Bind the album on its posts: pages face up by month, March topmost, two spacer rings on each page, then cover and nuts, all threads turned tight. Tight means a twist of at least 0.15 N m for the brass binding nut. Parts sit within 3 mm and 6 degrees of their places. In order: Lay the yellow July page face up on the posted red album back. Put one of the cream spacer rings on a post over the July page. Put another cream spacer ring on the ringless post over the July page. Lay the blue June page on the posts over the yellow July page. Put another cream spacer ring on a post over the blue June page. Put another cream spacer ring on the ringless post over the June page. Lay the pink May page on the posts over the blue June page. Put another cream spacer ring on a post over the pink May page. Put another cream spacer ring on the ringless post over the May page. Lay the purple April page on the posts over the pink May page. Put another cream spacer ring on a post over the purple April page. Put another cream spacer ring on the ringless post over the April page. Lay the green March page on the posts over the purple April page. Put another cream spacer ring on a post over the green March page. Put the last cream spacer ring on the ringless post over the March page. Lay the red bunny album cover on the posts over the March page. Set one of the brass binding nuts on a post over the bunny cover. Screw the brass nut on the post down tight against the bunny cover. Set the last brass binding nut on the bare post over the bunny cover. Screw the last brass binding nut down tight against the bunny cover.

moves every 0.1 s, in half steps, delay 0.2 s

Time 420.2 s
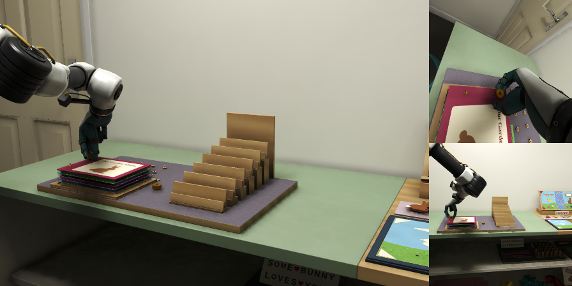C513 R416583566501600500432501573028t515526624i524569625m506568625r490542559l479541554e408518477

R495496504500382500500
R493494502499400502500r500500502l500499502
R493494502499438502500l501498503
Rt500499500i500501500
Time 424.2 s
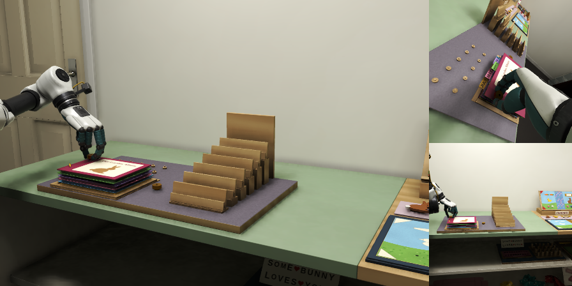C513 R415583567500600500583500444016t514530624i524561625m506561625r490543556l478542551e361543508

Rt502506499m500498500r500500501l501499501
R498496499500498500500t502505499i500498499
R497496500500484500500t500502500i500499500m500499500l500500501
R497496500500464500500t500499500i500501500m500501500r500500499l500501499
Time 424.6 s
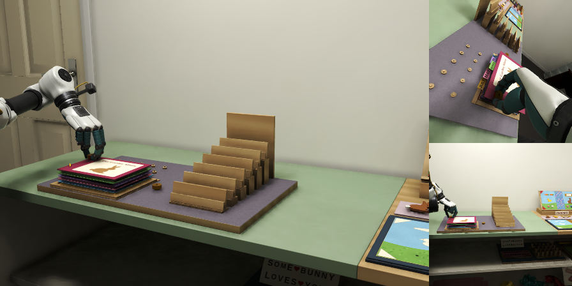C513 R415583567500600500582500443017t515530624i524561625m506561625r490543557l478541552e361543509

R496496499500432500500t500497500i500503500m500503499
R493498500500404500500t500495500i500505500m500505500l500500499
R494498498500386500500t500495500i500506500m500507500r500500503l500500502
R495496496500378500500t500497500i500505500m500505500r500499504l501498505
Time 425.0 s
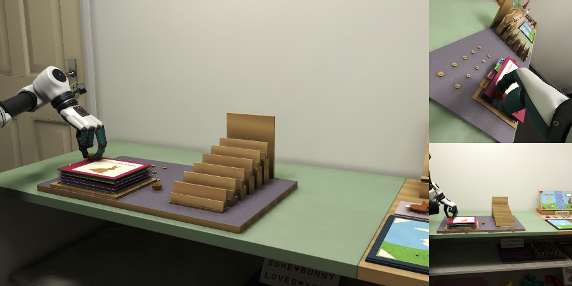C513 R415583567500600500598500478023t515527624i524564625m506564625r490543556l478542551e360545498

R498496496501378498500t500499500r500497505l501497506
R498496496503378500500r500498506l500499503
R498498499502380501500r500500504l500500502
R498498499502380501500r500501503l500500502
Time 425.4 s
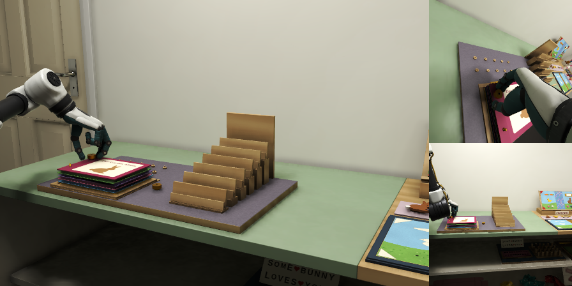C513 R414583566500600500583500555030t515524624i524569625m506569625r490540561l478540556e370543476

R500498500502388501500r500500502
R500496500500394500500r500500502
R500496500499404502500l500500501
R500496500500410503500r500500501
